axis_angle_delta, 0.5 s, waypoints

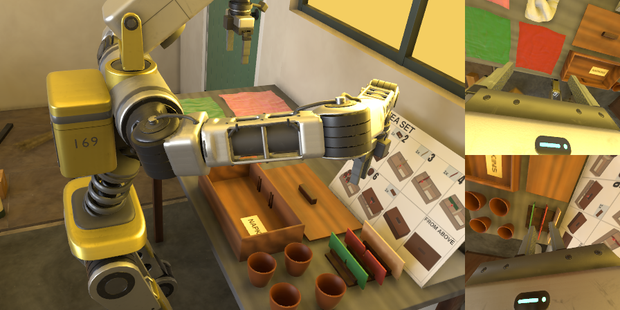R 528 -187 227, -1 0 -100, 89 45 -1, 26. L 418 338 352, 0 0 -100, 0 -100 0, 110. Base. Camera -100 -850 803, 34 77 -53, 93 -37 7

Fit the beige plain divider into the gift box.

right position: 5.8 -6.8 -8.7; rotation: 0.00 -0.01 -1.00 27.0
left position: 0.0 0.0 0.0
base: 0.0 0.0 0.0
